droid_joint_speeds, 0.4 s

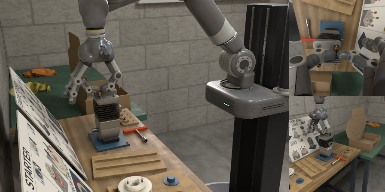R joints 11 32 28 75 -42 92 -11, 672 78 1048, 0 -1 -100, 100 1 0, 3, tips 0 -15 158, 30 95 176, 0 11 160, -30 104 172. Torso joints 681. Base. Camera 898 1036 1364, -35 -88 -33, -92 38 -2

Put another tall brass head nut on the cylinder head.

[0.00, 0.01, 0.00, 0.02, 0.01, -0.03, 0.01, 0.96, 0.000, -0.018, 0.008, 0.000, 0.000, 0.000, 0.000, 0.023, 0.009, 0.000, 0.000, 0.000, 0.000, 0.000, 0.000, 0.000]
